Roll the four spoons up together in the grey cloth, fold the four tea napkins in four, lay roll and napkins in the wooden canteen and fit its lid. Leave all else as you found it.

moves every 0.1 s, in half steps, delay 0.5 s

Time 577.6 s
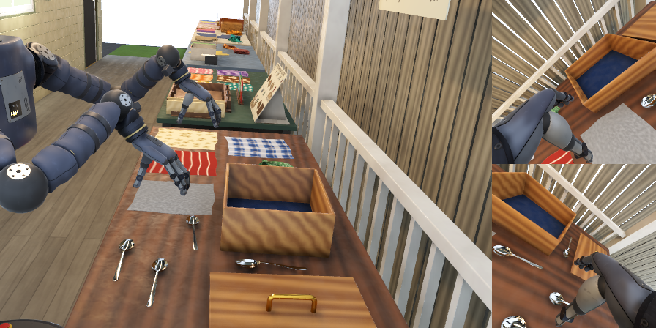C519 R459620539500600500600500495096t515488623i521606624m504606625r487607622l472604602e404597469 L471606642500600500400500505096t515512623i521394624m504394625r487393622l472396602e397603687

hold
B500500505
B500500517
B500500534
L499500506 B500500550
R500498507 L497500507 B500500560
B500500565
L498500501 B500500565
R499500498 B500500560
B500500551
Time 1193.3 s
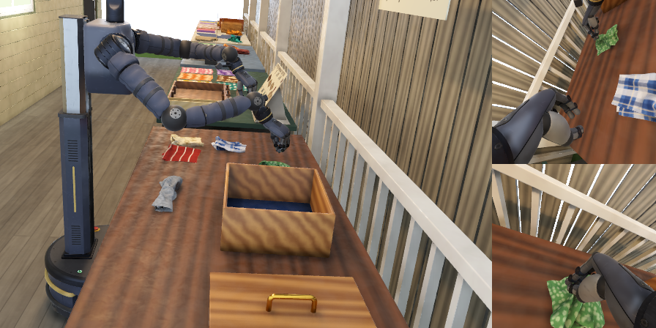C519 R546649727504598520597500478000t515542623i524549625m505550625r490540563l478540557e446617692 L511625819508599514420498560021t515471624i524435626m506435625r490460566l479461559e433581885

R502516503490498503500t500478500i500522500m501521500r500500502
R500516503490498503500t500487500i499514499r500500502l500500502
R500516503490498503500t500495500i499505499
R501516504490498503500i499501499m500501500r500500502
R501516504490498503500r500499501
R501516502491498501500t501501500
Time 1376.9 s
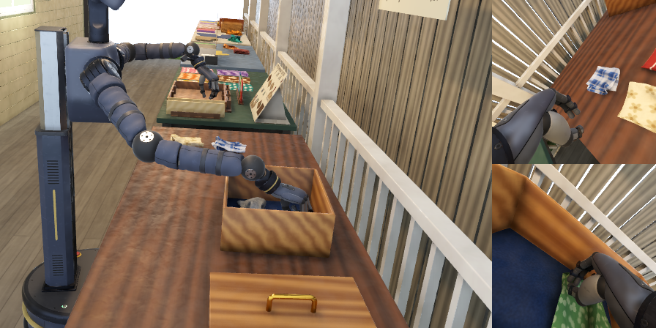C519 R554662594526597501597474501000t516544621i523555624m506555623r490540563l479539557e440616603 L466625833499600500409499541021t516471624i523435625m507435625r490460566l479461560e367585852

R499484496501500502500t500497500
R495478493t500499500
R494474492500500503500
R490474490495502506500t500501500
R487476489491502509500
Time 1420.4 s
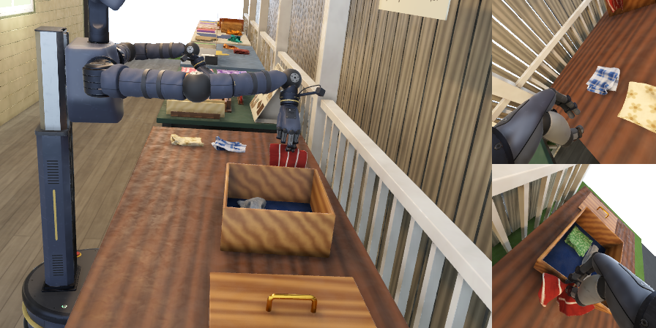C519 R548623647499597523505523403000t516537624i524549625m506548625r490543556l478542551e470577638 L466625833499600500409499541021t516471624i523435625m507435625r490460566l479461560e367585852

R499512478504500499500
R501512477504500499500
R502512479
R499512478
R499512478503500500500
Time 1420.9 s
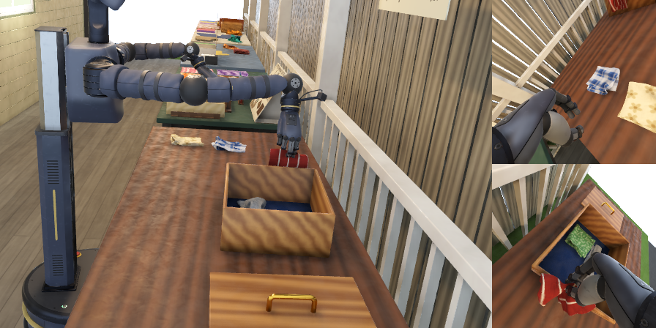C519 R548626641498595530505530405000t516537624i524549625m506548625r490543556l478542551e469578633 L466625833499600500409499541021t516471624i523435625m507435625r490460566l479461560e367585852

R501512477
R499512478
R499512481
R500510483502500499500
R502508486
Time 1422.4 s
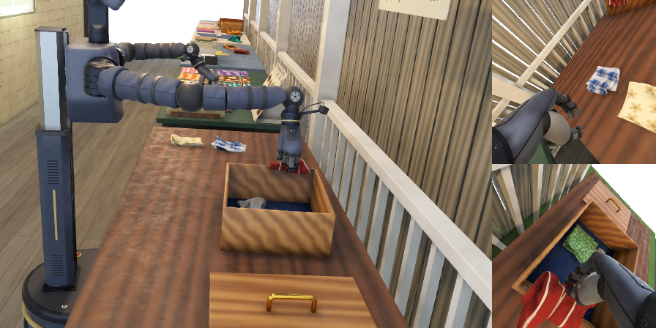C519 R548633629498594535505535406000t516537624i524549625m506548625r490543556l478542551e467582628 L466625833499600500409499541021t516471624i523435625m507435625r490460566l479461560e367585852

hold
hold
hold
hold
hold
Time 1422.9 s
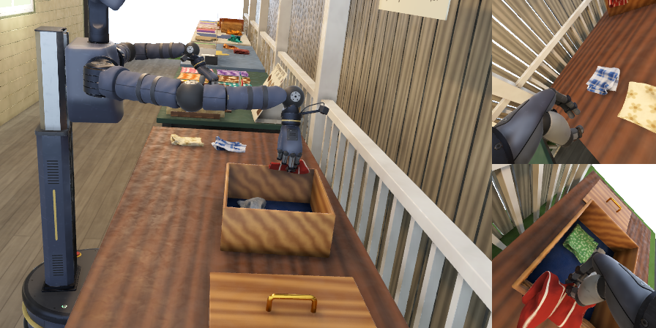C519 R548634629498594535505535406000t516537624i524549625m506548625r490543556l478542551e467582628 L466625833499600500409499541021t516471624i523435625m507435625r490460566l479461560e367585852

R500504497
R500510493
R500516490497500500500
R501518487
R501518487
R499518488
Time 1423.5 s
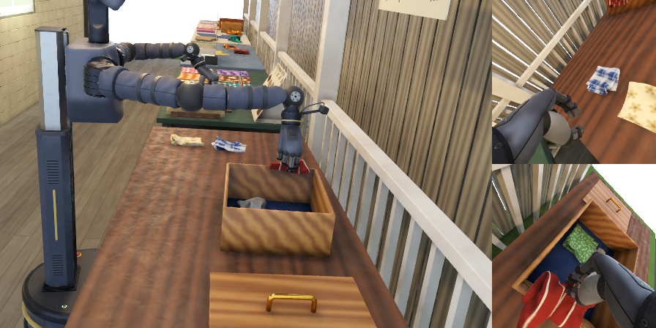C519 R548634629498594535505535406000t516537624i524549625m506548625r490543556l478542551e467582628 L466625833499600500409499541021t516471624i523435625m507435625r490460566l479461560e367585852

R499520488
R501522487497500500500
R501520487
R501520487
R501522487
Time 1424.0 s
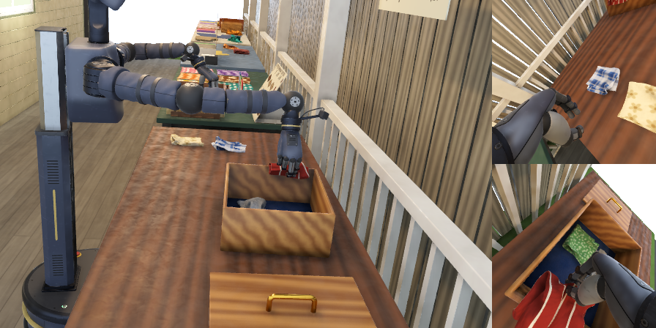C519 R548638626498594534506534406000t516537624i524549625m506548625r490543556l478542551e467584628 L466625833499600500409499541021t516471624i523435625m507435625r490460566l479461560e367585852

R500522490497500500500
R500520490
R500520490497502500500
R500522490
R499522491497500500500
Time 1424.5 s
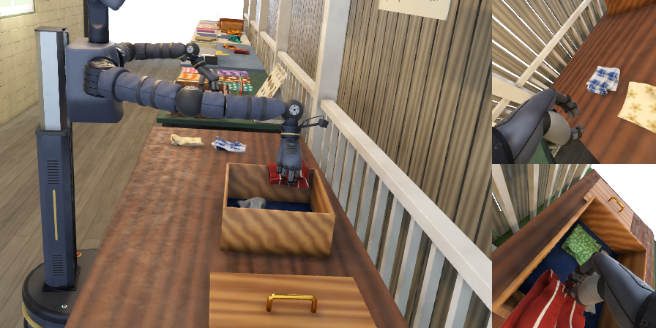C519 R548643623498595533505533406000t516537624i524549625m506548625r490543556l478542551e466587628 L466625833499600500409499541021t516471624i523435625m507435625r490460566l479461560e367585852

R500520493
R500516490
R500514493
R499510496497500500500
R500506497
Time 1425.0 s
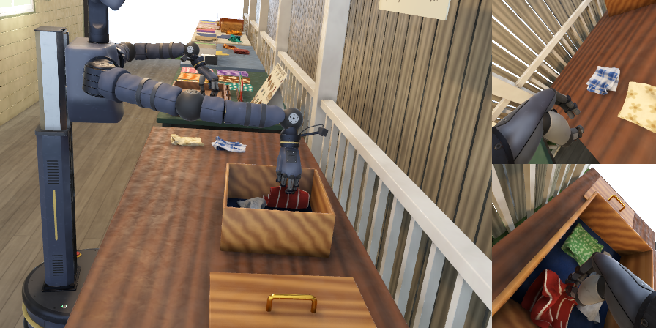C519 R548650619499595531505531405000t516537624i524549625m506548625r490543556l478542551e467590629 L466625833499600500409499541021t516471624i523435625m507435625r490460566l479461560e367585852

hold
hold
hold
hold
hold
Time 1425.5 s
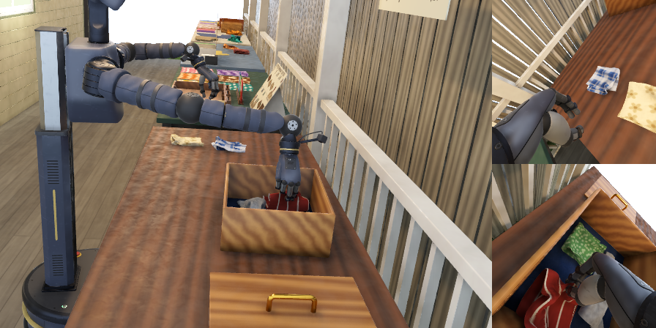C519 R548654618499596529505529404000t516537624i524549625m506548625r490543556l478542551e467592630 L466625833499600500409499541021t516471624i523435625m507435625r490460566l479461560e367585852

R499502496
R499504491
R498506487498500501500
R498508484
R500508486
R500508486497500500500
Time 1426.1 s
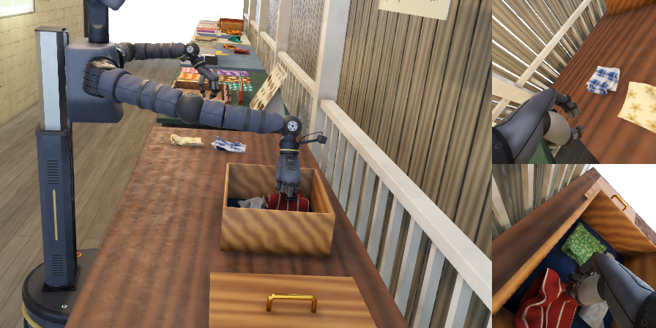C519 R548654617499596529505529404000t516537624i524549625m506548625r490543556l478542551e467592630 L466625833499600500409499541021t516471624i523435625m507435625r490460566l479461560e367585852

R498508487
R497510485497500500500
R498510484497500500500
R500510486497500500500
R500512490497500500500
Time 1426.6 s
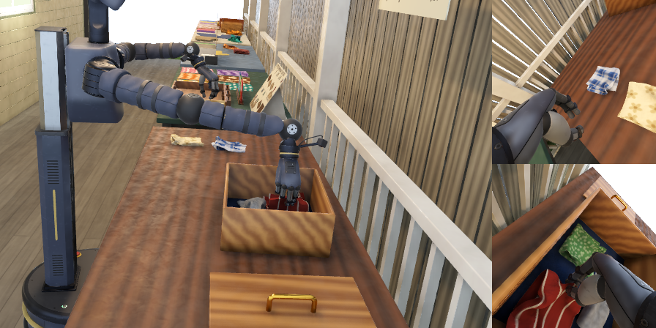C519 R548656613498596528505528404000t516537624i524549625m506548625r490543556l478542551e467593631 L466625833499600500409499541021t516471624i523435625m507435625r490460566l479461560e367585852

R499512491496500501500
R500508493
R500506493497500500500
hold
hold
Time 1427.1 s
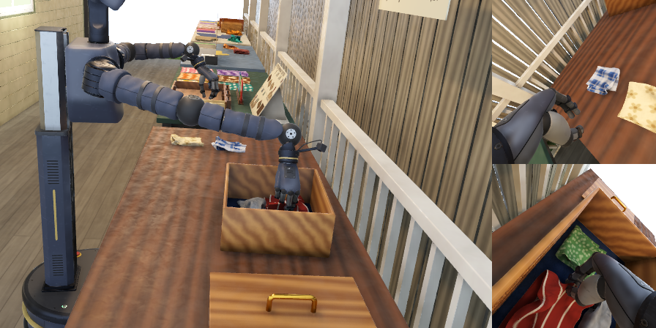C519 R548659609499597525505525403000t516537624i524549625m506548625r490543556l478542551e467594631 L466625833499600500409499541021t516471624i523435625m507435625r490460566l479461560e367585852

hold
hold
Rt501515495i498492497m500495497r500500501l500500501
Rt500507497i499500499m500503499r500499504l500500503
Rt499497500i500510501m501511501r500498509l501498506
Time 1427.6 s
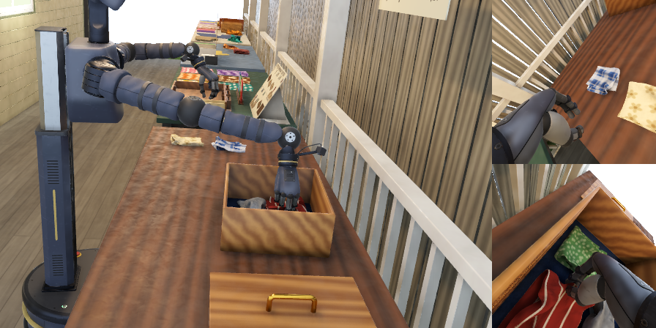C519 R548661608499597523505523403000t516537624i524549625m506548625r490543556l478542551e467595633 L466625833499600500409499541021t516471624i523435625m507435625r490460566l479461560e367585852

Rt499494500i500514501m500514501r500499506l501497507
Rt499492501i500516500m500513501r500499503l500499503
Rt500495501i500508499m500506500r500500502l500500502
Rl500500502
Ri500499500r500500502l500500502
Ri500499500r500500502
Rr500499501l501500501
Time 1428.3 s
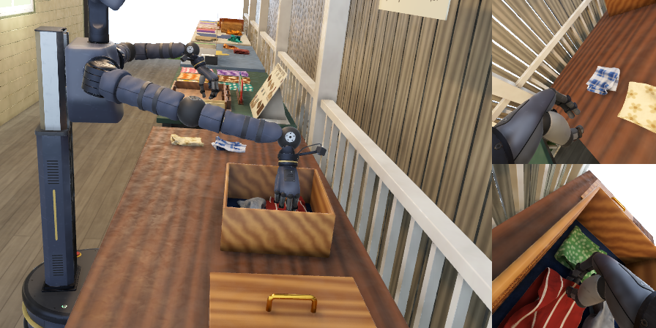C519 R548661608499597523505523403010t515534624i524558626m506559625r490541563l479539557e467595633 L466625833499600500409499541021t516471624i523435625m507435625r490460566l479461560e367585852

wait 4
R499494498
R499488496
R501480494
R499476496
R499470496499498498500
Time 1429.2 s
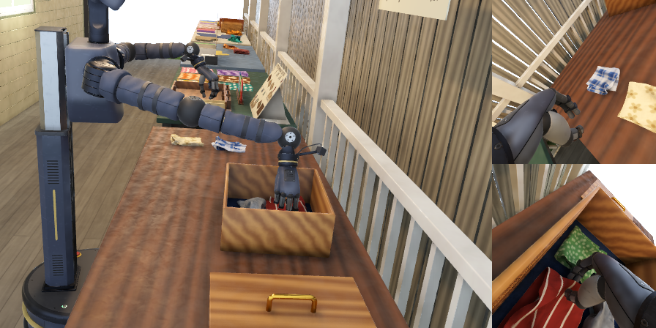C519 R548661608499597523505523403017t515530625i524563625m506563625r490540566l479539560e467595633 L466625833499600500409499541021t516471624i523435625m507435625r490460566l479461560e367585852

R498466497499496498500e493478466
R497462502497494500500
R493462507496492501500
R490464514494490499500
R492466516494488499500
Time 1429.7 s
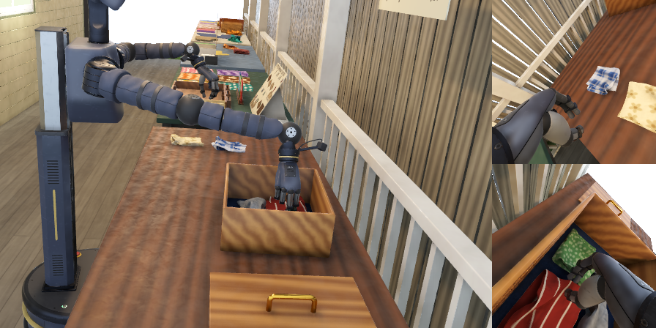C519 R548656607499597522505522403017t515530625i524563625m506563625r490540566l479539560e467593631 L466625833499600500409499541021t516471624i523435625m507435625r490460566l479461560e367585852

R492470513494488499500
R494474512494490499500
R495480511496492501500
R496486508497494500500
R498492504
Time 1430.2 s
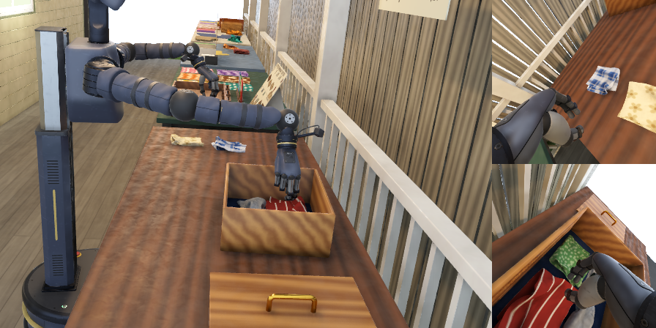C519 R546647608498598519512519403017t515530625i524563625m506563625r490540566l479539560e463588621 L466625833499600500409499541021t516471624i523435625m507435625r490460566l479461560e367585852

hold
hold
R500500500
R500498500t500496500i500504500m500504500
R498488504498496501500t500493500i500508500m500507500
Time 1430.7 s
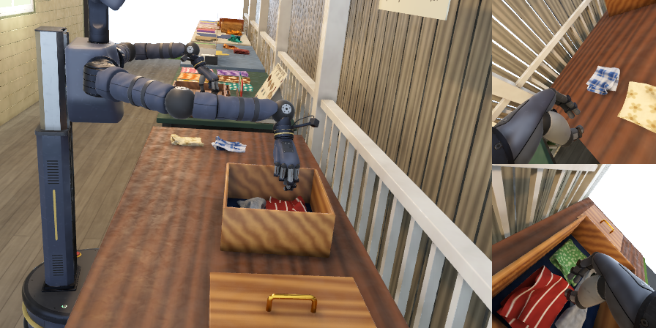C519 R545641611498599514521514403017t515530625i524563625m506563625r490540566l479539560e460585616 L466625833499600500409499541021t516471624i523435625m507435625r490460566l479461560e367585852

R497476510497492500500m500507500
R496466515496488498500
R494456519494484499500
R492446523494482499500e490472485 Le500500500
R489440530494478499500e488470484
R484442539493472497500e485478479
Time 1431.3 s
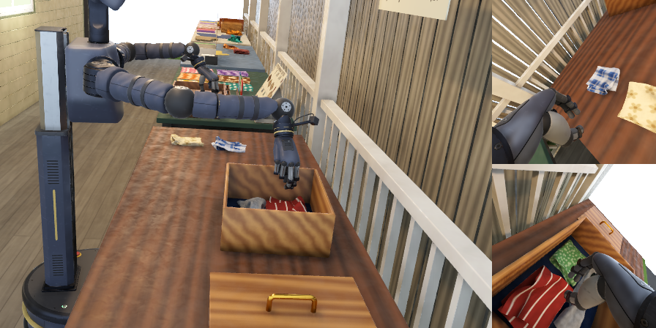C519 R544639612497599513523513404027t515526625i524568625m506568625r490540566l479539560e460585615 L466625833499600500409499541021t516471624i523435625m507435625r490460566l479461560e367585852

R479450547495468496500e480480475
R474462553497466500500
R469472557497466500500
R469482559499466498500
R467490560500466500500
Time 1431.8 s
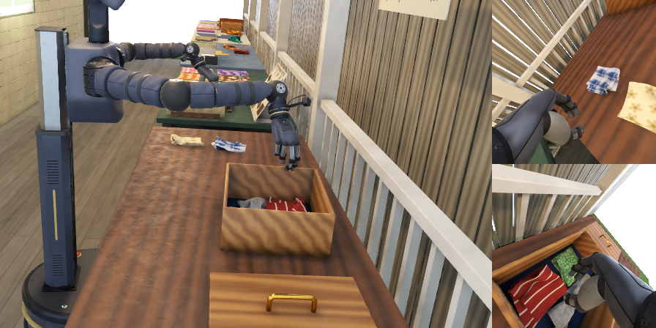C519 R542625618497600507540508409032t515524625i524571625m506571625r490540566l479539560e458579611 L466625833499600500409499541021t516471624i523435625m507435625r490460566l479461560e367584852

R467492560500466500500
R465492562502466499500
R464492560502466499500
R466492559500466500500e491494491
R467494560500466500500e494490495
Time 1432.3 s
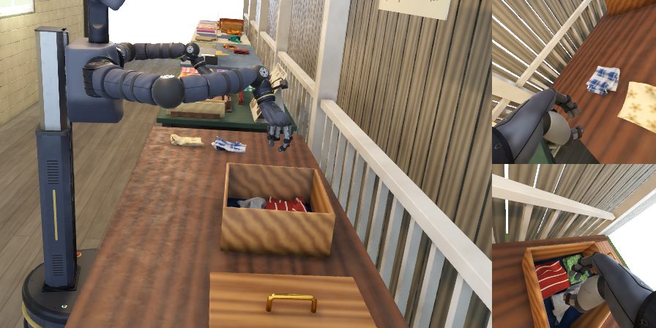C519 R534616634498600503568504426032t515524625i524571625m506571625r490540566l479539560e453575605 L466625833499600500409499541021t516471624i523435625m507435625r490460566l479461560e367585852

R467492560500466500500
R465492562499466498500
R465492562500464497500
R465494562500466500500
R467492560500466500500
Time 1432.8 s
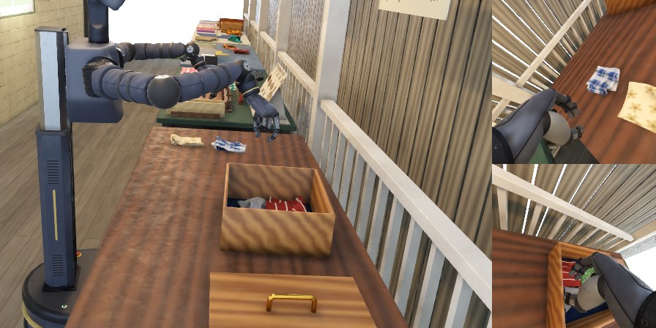C519 R525614651498600502588503452032t515524625i524571625m506571625r490540566l479539560e450575602 L466625833499600500409499541021t516471624i523435625m507435625r490460566l479461560e367585852

R465494562502466499500
R464498563500466500500
R464500563500466500500e510496510
R462502564502466499500e510496510
R462506567502466499500e513500515
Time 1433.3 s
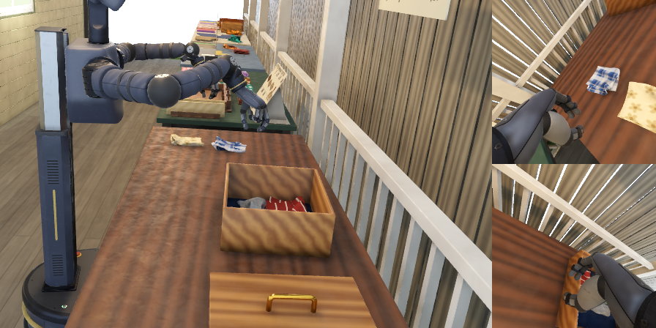C519 R515612668499600500599501484032t515524625i524571625m506571625r490540566l479539560e450575602 L466625833499600500409499541021t516471624i523435625m507435625r490460566l479461560e367585852

R460510568500466500500e518502522
R460514571500466500500e519500523
R458516572502466499500e521502529
R458516572502466499500
R458518572503466500500
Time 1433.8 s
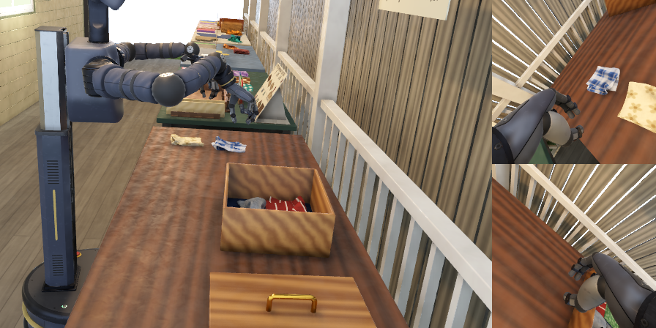C519 R505612686500600500598500517032t515524625i524571625m506571625r490540566l479539560e453574605 L466625833499600500409499541021t516471624i523435625m507435625r490460566l479461560e367584852

R458518572503466500500
R458518572502466499500
R458518572502466499500
R458518572500466500500e524504547
R458516572500466500500
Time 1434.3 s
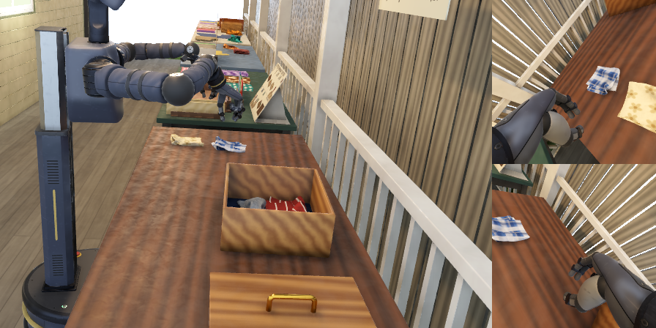C519 R494616706501600500587499548032t515524625i524571625m506571625r490540566l479539560e459575613 L466625833499600500409499541021t516471624i523435625m507435625r490460566l479461560e367584852

R458518572502466499500
R457520570503466500500
R457518570503466500500
R458516572502466499500
R458518572502466499500e513508567
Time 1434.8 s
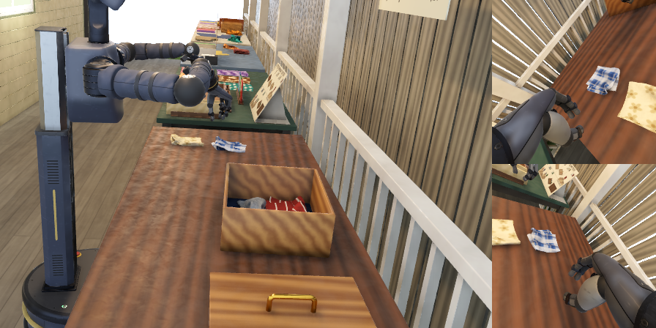C519 R482621726501600501567499574032t515524625i524571625m506571625r490540566l479539560e465578625 L466625833499600500409499541021t516471624i523435625m507435625r490460566l479461560e367584852

R458522572502466499500e511508566
R458528572502466499500
R458536569503470500500
R459544566501472502500
R463552558500476500500
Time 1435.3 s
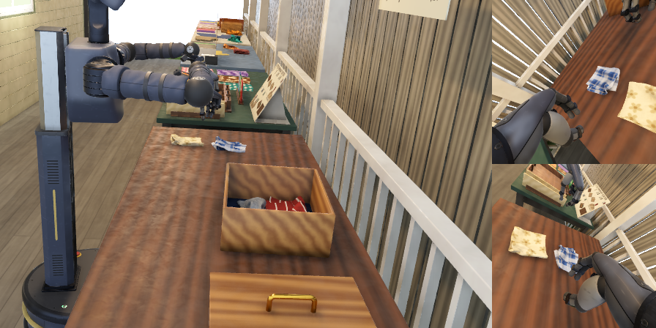C519 R470626747501600502539498592032t515524625i524571625m506571625r490540566l479539560e471581641 L466625833499600500409499541021t516471624i523435625m507435625r490460566l479461560e367585852

R467556553502482499500
R473554544502486499500
R478548538502488499500e491526539
R482542530500490500500e492516533
R485534523500492500500
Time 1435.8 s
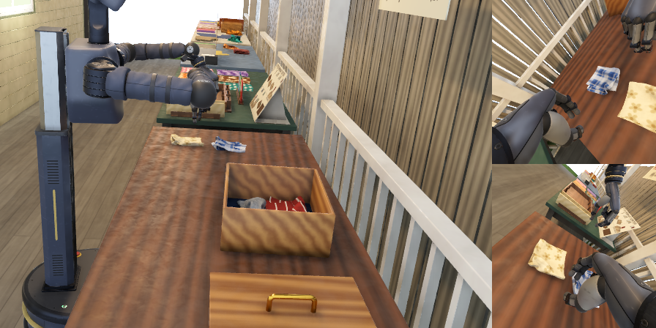C519 R459636766500600503510497600032t515524625i524571625m506571625r490540566l479539560e473587660 L466625833499600500409499541021t516471624i523435625m507435625r490460566l479461560e367585852

R487526519501494502500
R492516513503496500500
R496508505
R498502501
hold
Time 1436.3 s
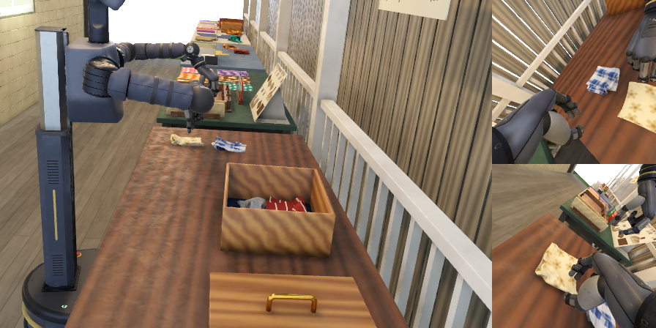C519 R452650777500600503497497600032t515524625i524571625m506571625r490540566l479539560e470595673 L466625833499600500409499541021t516471624i523435625m507435625r490460566l479461560e367585852

hold
R500512500
R500524500
R500530503499498498500
R498534504
R498536504
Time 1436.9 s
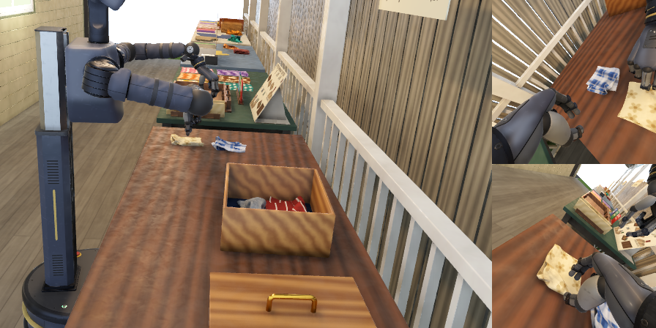C519 R451653780499600504494496600032t515524625i524571625m506571625r490540566l479539560e469598676 L466625833499600500409499541021t516471624i523435625m507435625r490460566l479461560e367585852

R500534503
R498528501500498500500
R498518501
R500510500
hold
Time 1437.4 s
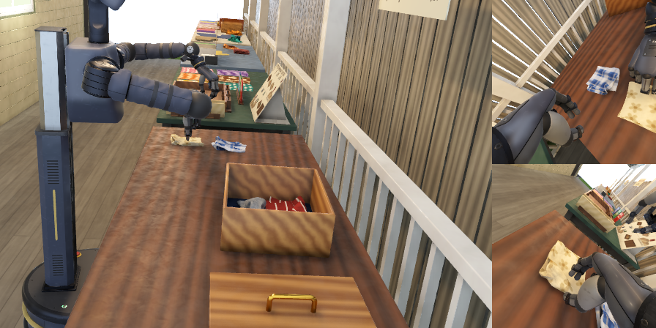C519 R450660781500600503494497600032t515524625i524571625m506571625r490540566l479539560e468601677 L466625833499600500409499541021t516471624i523435625m507435625r490460566l479461560e367585852

hold
hold
R500500500
R500502500
R500504500
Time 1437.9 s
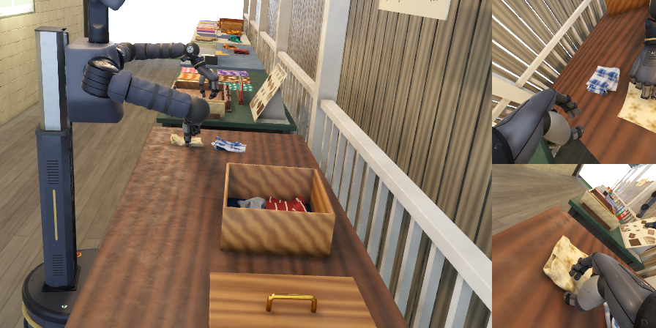C519 R450666781500600503493497600032t515524625i524571625m506571625r490540566l479539560e467605678 L466625833499600500409499541021t516471624i523435625m507435625r490460566l479461560e367585852

hold
R500502500
R500504500
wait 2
R500506500
hold
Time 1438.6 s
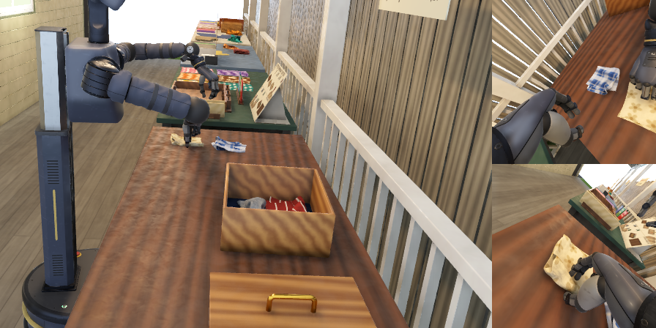C519 R450667781500600503493497600032t515524625i524571625m506571625r490540566l479539560e467605678 L466625833499600500409499541021t516471624i523435625m507435625r490460566l479461560e367585852

Rt500500499
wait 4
Rt500503500i500496500m500496500
hold
Ri500496500m500496500
Rt500503500i500495500m500496500
Rm500496500
R500506497t500503500i500495500m500496500
Rt500503500i500495500m500496500
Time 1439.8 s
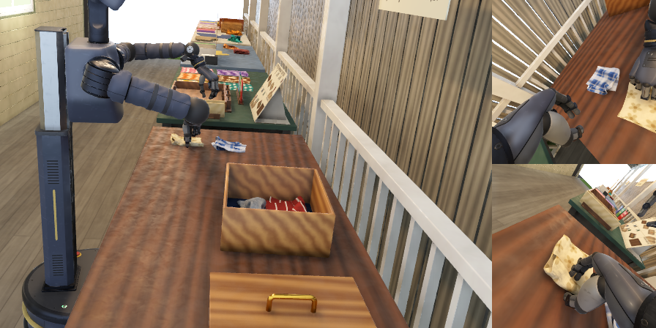C519 R450667781500600504493496600030t515524624i524569625m506569625r490540566l479539560e467606678 L466625833499600500409499541021t516471624i523435625m507435625r490460566l479461560e367585852

Ri500495500m500496500
R500508497t500503500i500495500m500495500
Rt500503500i500494499m500495500
Rt500504500i500494499m500495500
Rt500504500i500494500m500495500
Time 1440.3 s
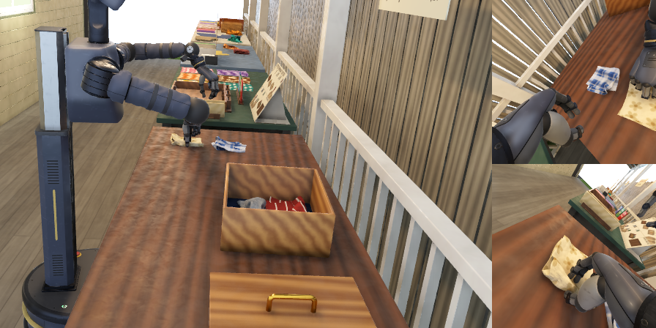C519 R450667782500600504493496600021t515527624i524564625m506563625r490540566l479539560e467606678 L466625833499600500409500541021t516471624i523435625m507435625r490460566l479461560e367585852

R500506497t500504500m500496500
Rt500505500i500495500m500495500
Rt500505500i500494499m500495500
Rt500506500i499494499m500495500
Rt500503500i499494499m500494500
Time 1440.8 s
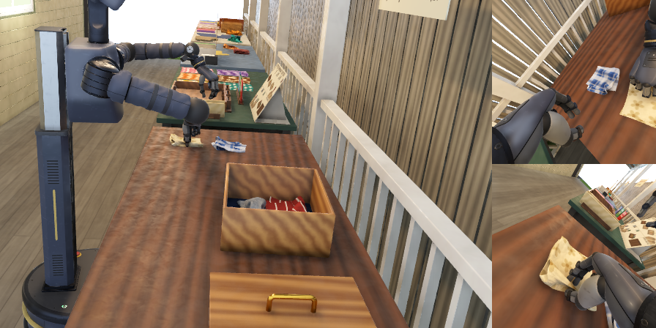C519 R450667782500600504493496600011t515531624i524556625m506556625r490540566l479539560e467606678 L466625833499600500409500541021t516471624i523435625m507435625r490460566l479461560e367585852

Rt501507498i499497499m499497499
Rt502515496i498493498m499494497r500500498l500500498
Rt502522493i497491496m499491495r500500497
Rt503522492i497491496m499490495l500500497
Rt503521493r500500497
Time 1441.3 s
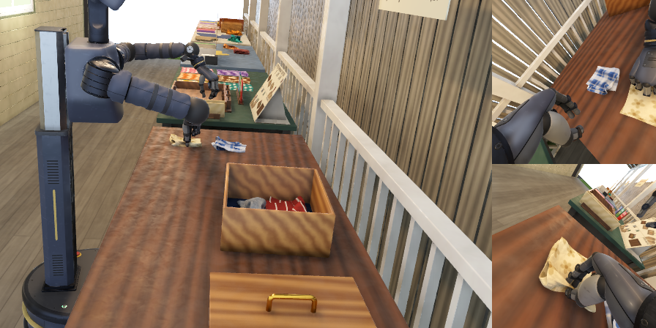C519 R450667782500600504493496600004t514533625i525552626m507552626r490540566l479539560e467606678 L466625833499600500409500541021t516471624i523435625m507435625r490460566l479461560e367585852

R500506497r500500497l501500498
Rl501501498
Rr500500497l501501498
Rl500500498
Rr500501497l500500498
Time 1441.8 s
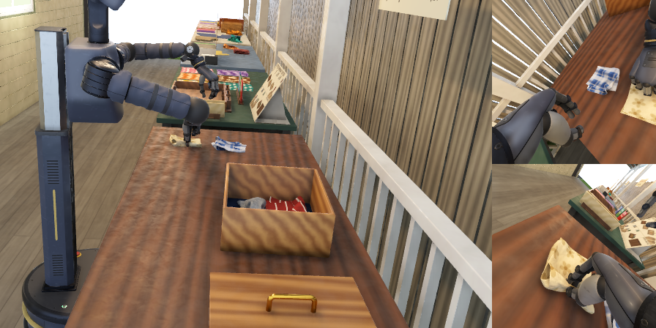C519 R450667782500600504493496600000t514535625i524550625m507551626r490540563l479540557e467606678 L466625833499600500409499541021t516471624i523435625m507435625r490460566l479461560e367585852

Rl500500498
Rl500501498
Rr499501498l500501498
hold
Rr499501499l500501499
Rr500502499
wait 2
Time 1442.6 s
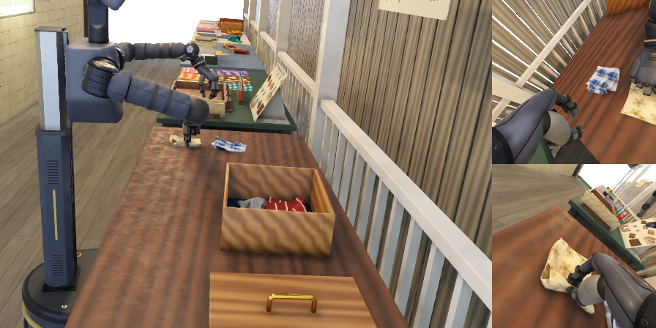C519 R450667782500600504493496600000t514535625i524550625m507551626r490541558l479541552e467606678 L466625833499600500409500541021t516471624i523435625m507435625r490460566l479461560e367585852

hold
R500500500
R500492500
R500480503498500501500
R499468506
R497458510
R498452511
R499448513497500500500
R499446513
